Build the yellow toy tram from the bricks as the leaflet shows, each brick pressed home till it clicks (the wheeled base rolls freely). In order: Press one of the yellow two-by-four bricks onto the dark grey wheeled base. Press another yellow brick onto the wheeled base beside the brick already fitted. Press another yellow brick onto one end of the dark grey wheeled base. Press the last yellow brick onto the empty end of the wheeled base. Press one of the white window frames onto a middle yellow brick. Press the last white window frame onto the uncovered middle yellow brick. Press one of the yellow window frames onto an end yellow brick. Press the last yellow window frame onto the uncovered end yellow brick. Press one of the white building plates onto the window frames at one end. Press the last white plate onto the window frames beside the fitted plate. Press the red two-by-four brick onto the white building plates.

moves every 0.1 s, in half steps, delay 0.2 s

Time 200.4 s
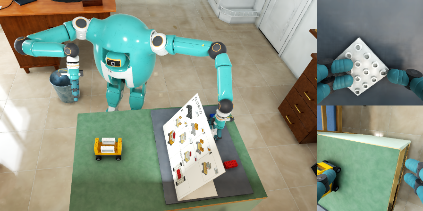C549 R408740466503588453469546584099t500441646i512558647m488558647e336702516 L598776441500600502513502401043t500530629i512471630m488471630e590683506

Lt500495500i500504500m500504500
Lt500494500i500505500m500505500
hold
Lt500501500i500500501m500500501
Lt500498499i500502499m500502499
hold
L500498500t500497499i500503499m500503499
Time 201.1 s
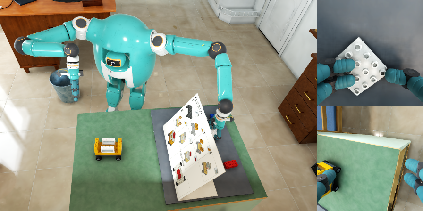C549 R408740466503588453469546584099t500441646i512558647m488558647e336702516 L598776441500600502513502401037t500528629i512474630m488473630e590684506

L500484500
L500466500t500496499
L500448500i500503499m500504499
L500438500t500495498i500504499
L500444500
L500460500
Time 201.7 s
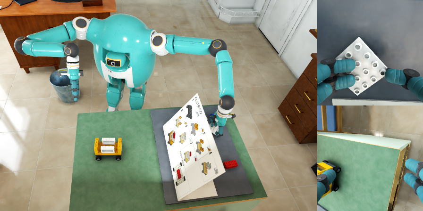C549 R408740466503588453469546583099t500441646i512558647m488558647e336702516 L598768441500600502513502401037t500527630i512474630m488474630e591681509

L500480500t500493497i500505498m500506498
L500494500
hold
hold
L498482484497498499500
L494460468495496498500
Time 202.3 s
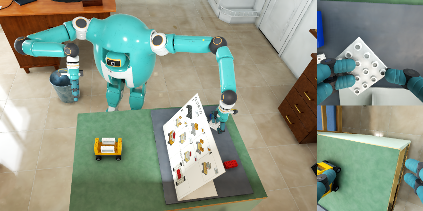C549 R408740466503588453469546584099t500441646i512558647m488558647e336702516 L598760441500600502513502401037t500527629i512474631m488474630e591679511

L493432462489494494500
L498410462484492492500
L500398463481490490500
L500398463479490491500
L498400464480490493500
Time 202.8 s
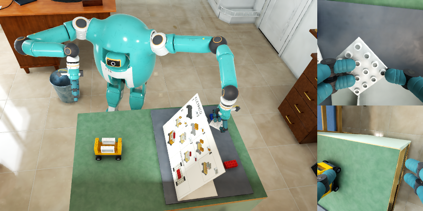C549 R408740466503588453469546584099t500441646i512558647m488558647e336702516 L597747433504600494517493402037t500527629i512474631m488474630e590677511

L498400462482490492500
L493402462480490493500
L484404461480490493500
L470408458479488496500
L454416456480488499500
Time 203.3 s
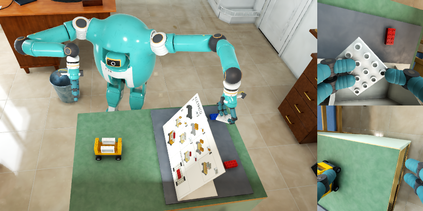C549 R408740466503588453469546584099t500441646i512558647m488558647e336702516 L597719422513596476525473407037t500527629i512474631m488474630e589675510

L438428458484490502500e480496463
L423442460484490504500e477490460
L411458463488492507500e476498458
L404476466491492510500e475502459
L397492470492494512500
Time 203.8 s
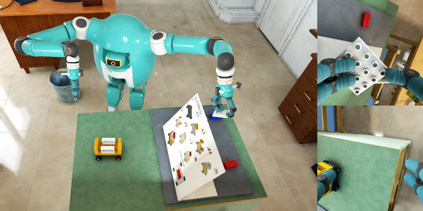C549 R408740466503588453469546583099t500441646i512558647m488558647e337701516 L583697411517591461535458416037t500527629i512474631m488474630e585674501

L396500473494496511500
L395506476496496512500
L394510478499494513500
L395514480499494513500
L395520480502494514500
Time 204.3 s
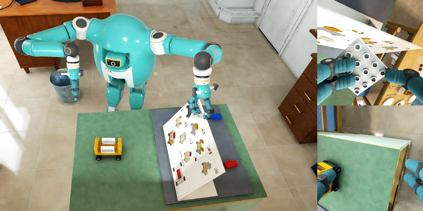C549 R408740466503588453469546584099t500441646i512558647m488558647e336702516 L555694402510589456544456421037t500527629i512474631m488474630e578674489

L396526482503494514500
L399530485507494512500
L400536489511492511500
L404544492513490510500e443506456
L407554495516490508500
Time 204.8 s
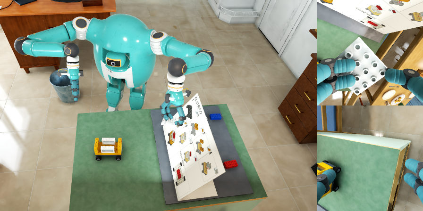C549 R408740466503588453469546584099t500441646i512558647m488558647e336702516 L526700397502591459554464423037t500527629i512474631m488474630e566677477

L410560498518490508500
L416568502524488505500
L421572506526488505500
L423576507527488502500
L426578509527488502500
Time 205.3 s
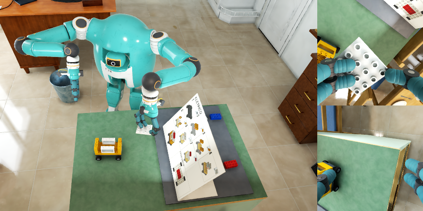C549 R408740466503588453469546584099t500441646i512558647m488558647e336702516 L501715397499597475564481425037t500527629i512474631m488474630e549681465

L427576510524488501500
L427574512522490500500
L431566515513494501500
L436560517507496501500
L448546517
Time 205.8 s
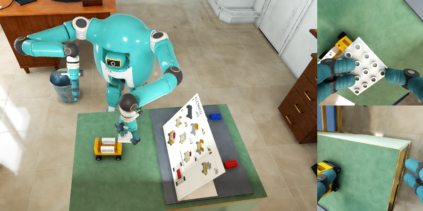C549 R408740466503588453469546584099t500441646i512558647m488558647e336702516 L480736400499600498572499431037t500527629i512474631m488474630e529690457

L462534513
L481516506500500500500
hold
L500500500
hold
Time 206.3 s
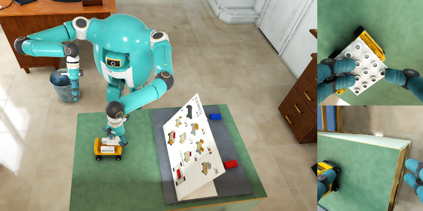C549 R408740466503588453469546584099t500441646i512558647m488558647e336702516 L468747404499600501573502432037t500527629i512474631m488474630e521696456

hold
L500506500
L501514502499498498500
L501522502
L503524501
L500522500
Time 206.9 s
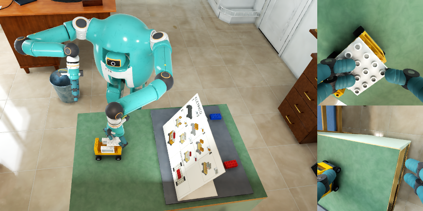C549 R408740466503588453469546584099t500441646i512558647m488558647e336702516 L468749404499600501574501433037t500527629i512474631m488474630e521697456

L500514500
L500508500
hold
hold
hold
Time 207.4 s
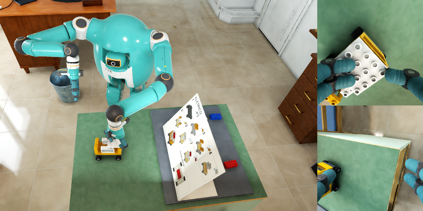C549 R408740466503588453469546584099t500441646i512558647m488558647e336702516 L468754404499600501574501433037t500527629i512474631m488474630e521699456

L500504500
L499506498502500499500
L499508498
L500506500
L500508500
L500512500
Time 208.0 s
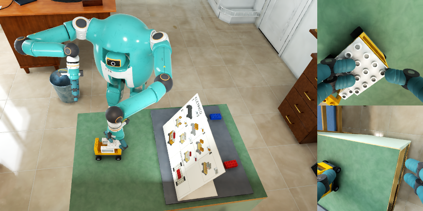C549 R408740466503588453469546584099t500441646i512558647m488558647e336702516 L468755404500600502574501433037t500527629i512474630m488474630e520699456

L500514500497500497500
L501518502496500495500
L501522502495500493500
L500524500
L502528499498500496500
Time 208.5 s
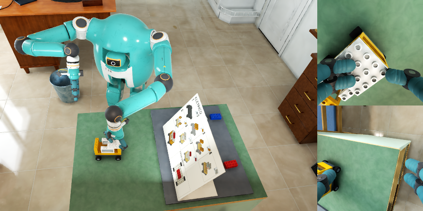C549 R408740466503588453469546583099t500441646i512558647m488558647e336702516 L468755404501600499574499433037t500528629i512474629m488474629e521700456

L503530501
L504528500
L504526500
L504520500
L504512500503500497500
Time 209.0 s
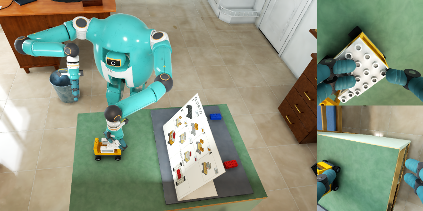C549 R408740467503588453469546584099t500441646i512558647m488558647e336702516 L467756404501600498574497433037t500528629i512475628m488474629e521700456

L504506498504500500500
L502500499506500504500
L502500499
L500500500501500502500t500493498i500506498
hold
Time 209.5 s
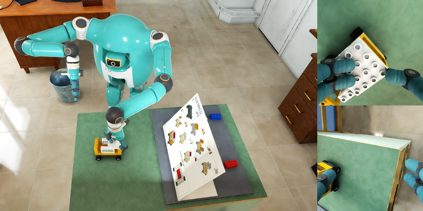C549 R408740466503588453469546584099t500441646i512558647m488558647e336702516 L468756404500600502574501433037t500528629i512474630m488474630e520700456

hold
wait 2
L500502500
L500504500
hold
hold
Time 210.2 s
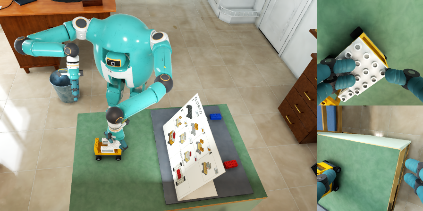C549 R408740466503588453469546583099t500441646i512558647m488558647e336701516 L468756404499600501574501433037t500528629i512474630m488474630e521700456

hold
L500506500
L500508500
L500512500498500496500
L500514500498500494500
L500518500498500494500
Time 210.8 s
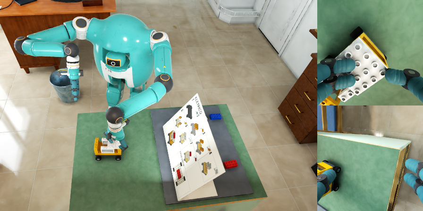C549 R408740466503588453469546583099t500441646i512558647m488558647e336701516 L468756404499600501574501433037t500528629i512474630m488474630e521700456

L500522500496500495500
L502526499498500494500
L504530500
L504534500
L504536500
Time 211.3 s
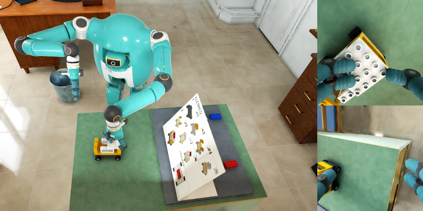C549 R408740467503588453469546583099t500441646i512558647m488558647e336702516 L467756404502600498574497433037t500528629i512474629m488474629e520700456

L506538500
L506536500500500496500
L506528500
L506518500500500496500
L504510500504500500500
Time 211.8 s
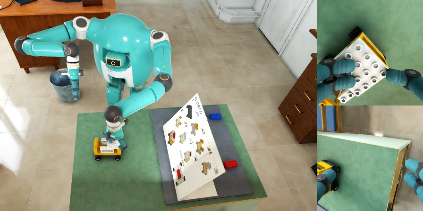C549 R408740467503588453469546584099t500441646i512558647m488558647e336702516 L467756404501600498574498433037t500528628i512474628m488474628e520700456

L504504498506500504500
L504504498503500503500
L502504499
hold
hold
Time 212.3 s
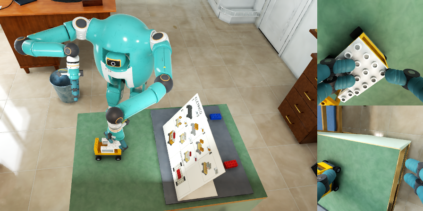C549 R408740466503588453469546583099t500441646i512558647m488558647e336702516 L468756404499600502574502433037t500527629i512474630m488474630e521700456

hold
Lt500495499i500505499m500505499
L500504500t500498500i500502500m500502500
L500502500t500501500i500499500m500499500
Lt500502500i500497500m500497500
L502502499t500503500
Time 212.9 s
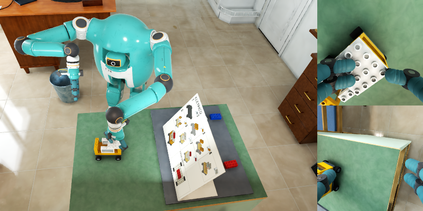C549 R408739466503588453469546583099t500441646i512558647m488558647e336701516 L468756404499600501574501433037t500528629i512474630m488474630e521700456

L502496499
L503474501
L507452501498502501500
L529434503492510501500
L554422506483518500500
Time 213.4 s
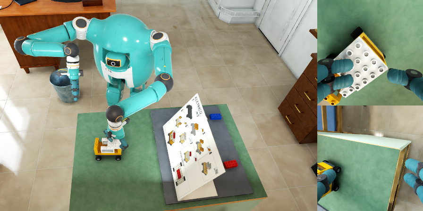C549 R408740466503588453469546583099t500441646i512558647m488558647e336701516 L468752404499600501574501432042t500530629i512471630m488471630e521699456

L573420509477522501500
L580424511477522501500
L581426508476524499500
L579426509476524499500
L581430513477522496500
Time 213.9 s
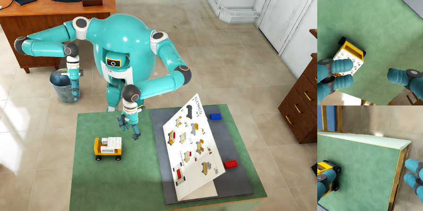C549 R408740466503588453469546583099t500441646i512558647m488558647e336701516 L485731405497599483561488421043t500531629i512471630m488471630e541689461

L586434515480522493500
L587440518482520492500
L591446523485518491500
L593452527488518487500
L594456531490518487500
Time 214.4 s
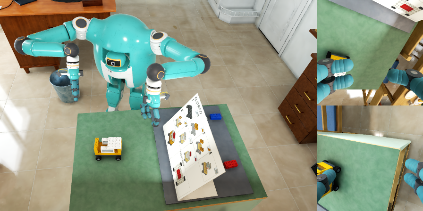C549 R408740466503588453469546583099t500441646i512558647m488558647e336702516 L508712409496593464542469415043t500531629i512471630m488471630e564681474

L598464534494516485500
L599470535498514484500
L598476538500512483500
L598478540501512482500
L599484542503512481500
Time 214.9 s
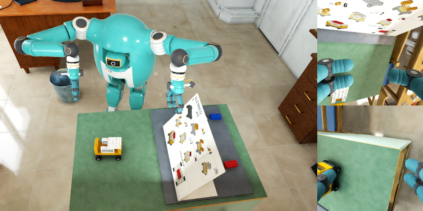C549 R408740466503588453469546583099t500441646i512558647m488558647e336702516 L535702418503591458524459412043t500531629i512471630m488471630e580676492

L597488543505510481500
L598492544506510483500
L597498547508512484500
L594510550510514483500
L588524553513516484500
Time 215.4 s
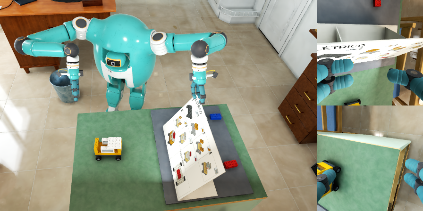C549 R408740466503588453469546583099t500441646i512558647m488558647e336702516 L562698430513591461507459409043t500531629i512471630m488471630e589672512

L579542552516518487500e510494567
L569560552519518492500
L551576551520518496500
L535588548523520499500
L520596544523520504500
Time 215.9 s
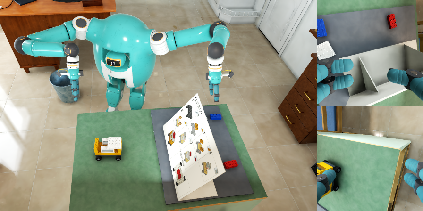C549 R408740466503588453469546583099t500441646i512558647m488558647e336701517 L584709445517594471488473404043t500531629i512471630m488471630e592669531

L509600537520518507500
L502602536520516507500
L499602535521516509500e503508492
L497602536519518510500e505512485
L496600532517516510500e502510480
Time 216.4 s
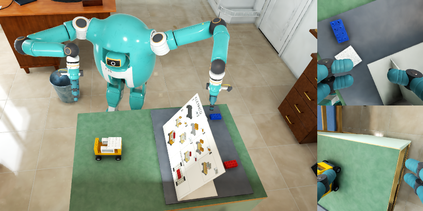C549 R408740466503588453469546583099t500441646i512558647m488558647e336701516 L588736457509599489472492404043t500531629i512471630m488471630e592667537

L490596528514512507500e502508473
L482590525510508504500e501510471
L479570517506506504500
L481550512
L489524505
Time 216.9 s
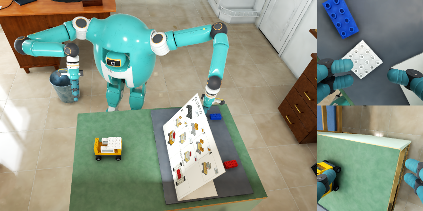C549 R408740466503588453469546583099t500441646i512558647m488558647e336701516 L584763465501600501461502408043t500531629i512471630m488471630e593670532

L496508502
hold
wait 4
L502498499
hold
hold
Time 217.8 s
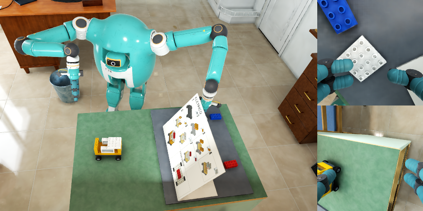C549 R408740466503588453469546584099t500441646i512558647m488558647e336702516 L582767466500600502460502408043t500531629i512471630m488471630e593671529

hold
L497512499
L496526500
L496536500
L498538501
L500530500
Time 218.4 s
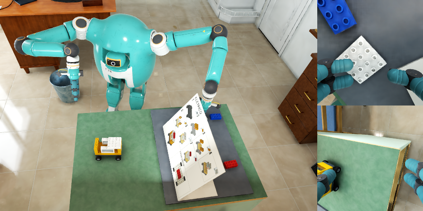C549 R408740466503588453469546584099t500441646i512558647m488558647e336702516 L582770466501600502460502408043t500531629i512471630m488471630e593672528

L500520500
hold
hold
Lt500493500i500503501m500504501
Li500504500
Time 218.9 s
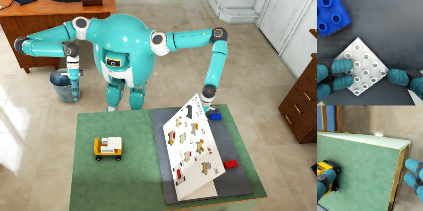C549 R408740466503588453469546583099t500441646i512558647m488558647e336702516 L582776466501600502460502408042t500531629i512471630m488471630e593673524

Li500504500m500504500
Lt500501500i500501500m500501500
Lt500498499i500502500m500503499
Lt500498498i500502499
L500500500t500497499m500503499
L500486500
L500466500
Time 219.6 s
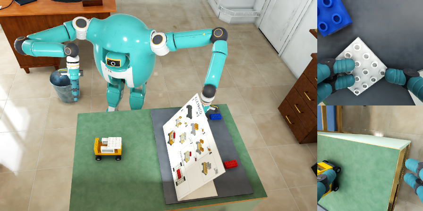C549 R408740466503588453469546584099t500441646i512558647m488558647e336702516 L582776466501600502460502408037t500527629i512473630m488473631e593673524

L500448500t500496499i500503500m500503499
L500438500t500496498i500503499m500504499
L500444500
L500460500t500494498i500504499m500505499
L498480501
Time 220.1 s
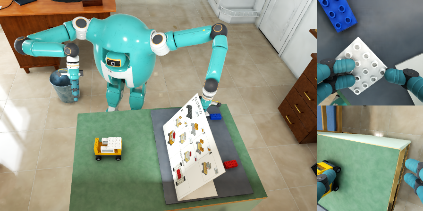C549 R408740466503588453469546583099t500441646i512558647m488558647e336702516 L582764466501600501460502408037t500527630i512473630m488473631e592670529

Lt500493497i500505498m500506498
hold
L502500499
L503496497
L509478490497504497500e503504507
L518454480493510492500e502502514
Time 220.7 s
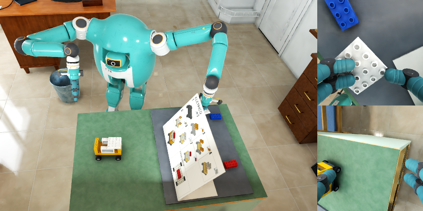C549 R408740466503588453469546584099t500441646i512558647m488558647e336702516 L582761466500600502460502408036t500527630i512473631m488473631e592669532

L524428469489518489500e500498515
L525412462488524486500e499496513
L526402457484526483500e499496513
L524404458485526480500e499498507
L522404459487526479500e499500498
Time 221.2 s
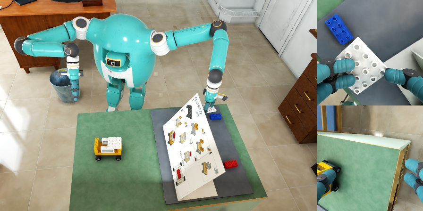C549 R408740466503588453469546583099t500441646i512558647m488558647e336701516 L587746459508599493449498414036t500527630i512473631m488473631e592669535

L517404456487526479500e501502493
L503404455488530481500
L487406453489532483500
L466414453491534484500
L445424455494536485500
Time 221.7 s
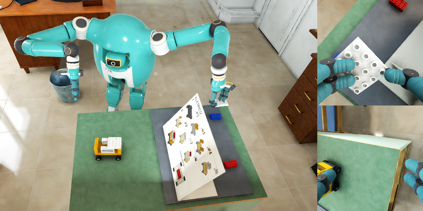C549 R408740466503588453469546583099t500441646i512558647m488558647e336701516 L592719447522595477428499430036t500527630i512473631m488473631e592669534

L426436461495536489500
L413450466498536494500
L404464472499534498500
L399474474500532500500
L396480478500530500500
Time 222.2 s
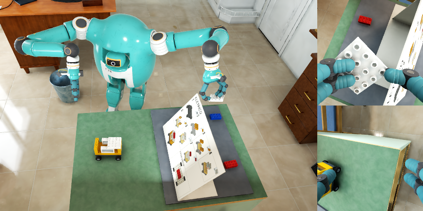C549 R408740466503588453469546584099t500441646i512558647m488558647e336702516 L576699435522591464409505458036t500527630i512473631m488473631e591670521

L394484478501530502500
L394490478501530502500
L394496478501528502500e467500436
L392502479502528499500
L393508481504528498500
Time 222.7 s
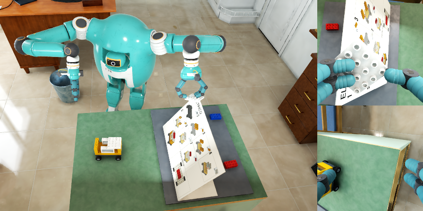C549 R408740466503588453469546584099t500441646i512558647m488558647e337701516 L547694429511591459401505486036t500527630i512473631m488473631e586672503

L395518480506528498500
L397522479507526497500
L397530479509526496500
L397536479509526496500
L402544482511524495500e431510442
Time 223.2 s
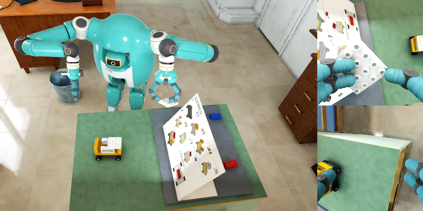C549 R408740466503588453469546584099t500441646i512558647m488558647e337701517 L517697423502592462401507513036t500527630i512473631m488473631e573674484

L404550483512524493500e429510447
L406554482515524494500
L409556483515522494500
L409560483515522494500
L409562483516522496500
